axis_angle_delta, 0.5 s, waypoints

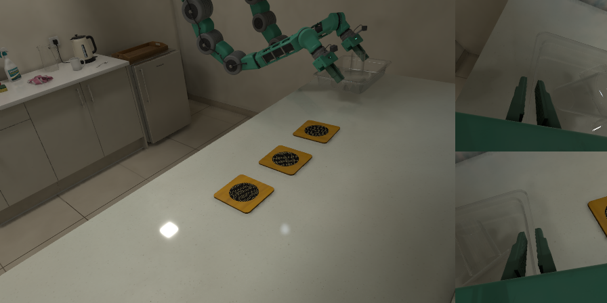R 691 -104 1165, 71 0 -70, 0 -100 0, 17. L 673 205 1165, 71 -1 -71, 0 -100 1, 17. Base. Camera 1283 -1456 1731, -59 61 -53, 75 65 -10

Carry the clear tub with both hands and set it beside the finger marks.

right position: 0.1 -0.3 0.2; rotation: -0.94 -0.26 -0.19 0.6; gripper: 0.0
left position: 0.0 0.1 0.2; rotation: 0.93 -0.30 0.23 0.6; gripper: 0.0
base: 0.1 5.7 -0.1
